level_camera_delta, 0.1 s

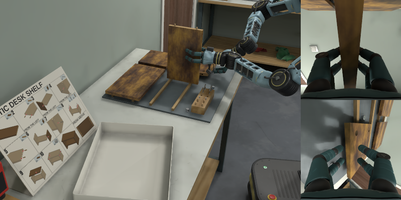R 347 807 1690, -65 69 32, -62 -73 30, 33, tips 18 -24 131, 19 25 131, -19 24 131, -19 -25 131. L 191 686 1586, -92 0 39, -39 -1 -92, 8, tips 19 9 130, 19 -16 130, -19 -15 130, -19 9 131. Base. Camera 869, 0 52 86, 100 -1 0

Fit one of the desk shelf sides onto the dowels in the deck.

R494508501499502499501t500500500i500501500m500501500r500499500 L500499500500500500492t500468477i500547456m500546462r500457462 B500500500
